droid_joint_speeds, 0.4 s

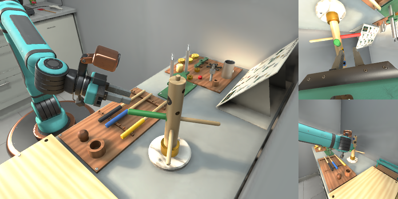R joints 3 -1 108 73 52 -95, 759 131 210, 56 72 -40, -79 61 -1, 28. Camera 1182 -145 580, -60 52 -61, 67 74 -2

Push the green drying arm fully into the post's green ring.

[-0.03, 0.12, -0.08, -0.50, 0.42, -0.06, 0.74]
